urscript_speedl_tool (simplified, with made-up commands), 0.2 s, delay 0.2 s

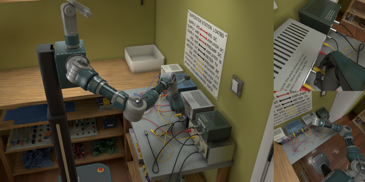R 245 905 1310, 21 87 43, 24 38 -89, 0, tips 18 36 105, 19 57 107, 6 45 63, -10 44 56, -22 42 51. Base. Camera 1031, -1 51 86, 100 1 0

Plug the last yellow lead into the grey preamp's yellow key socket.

speedl(in_tool([0.003, -0.002, 0.000, 0.00, 0.00, 0.00]), a=5)
rq_move(255)
set_thumb([0.000, 0.000, 0.000])
set_index([0.000, 0.000, 0.000])
set_middle([0.000, 0.000, 0.000])
set_ring([0.000, 0.000, 0.000])
set_little([0.000, 0.000, 0.000])
set_base([0.000, 0.000, 0.00])
